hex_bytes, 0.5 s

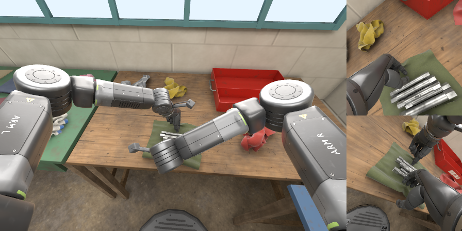R -14 544 252, -1 100 -9, 21 9 97, 55, tips 15 12 124, 21 82 125, 4 82 125, -13 82 122, -28 84 109. L 20 553 405, 15 94 -31, -21 -28 -94, 0, tips 15 -36 124, 16 -56 126, 6 -44 74, -10 -40 66, -21 -39 59. Base. Head 4 46. Camera 1374, 0 75 66, 100 0 0

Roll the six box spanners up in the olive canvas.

7F16FA8738F28008036C28008008008008008008008008008008008008008008007F280283A7E080B7F9FF0800800800800800800800800800800800800800800800800800800800800
